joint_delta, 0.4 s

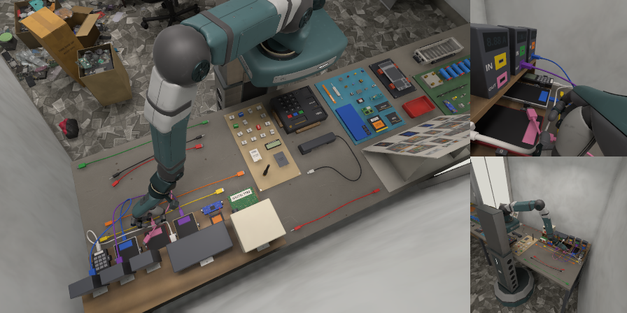R joints 66 70 96 -32 44, 341 -547 857, 49 -9 -86, -17 -99 0, 11, tips 17 28 106, 18 66 108, 6 44 74. Torso joints 801. Base. Camera 520 -355 1690, -33 18 -93, 40 92 3

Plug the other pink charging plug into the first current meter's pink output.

R500490508502500500t500500500i500500500m500500500 B500500500
